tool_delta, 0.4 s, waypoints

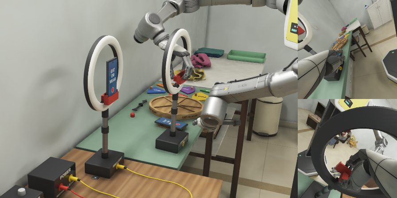R 137 403 1432, 9 99 -12, 89 -13 -43, 37, tips 14 23 134, 25 76 135, 6 77 135, -11 77 131. L 243 629 1296, -1 99 16, 3 16 -99, 39, tips 31 -105 101, 29 -155 105, 5 -166 110, -19 -157 105. Base. Camera 1490, 1 33 94, 100 -4 0

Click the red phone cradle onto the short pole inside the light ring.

R501499508500500500486t502535488i498480494m500489497r499495499 L500500500499500500501t500500500i500501500m500499500r500500499 B500500500
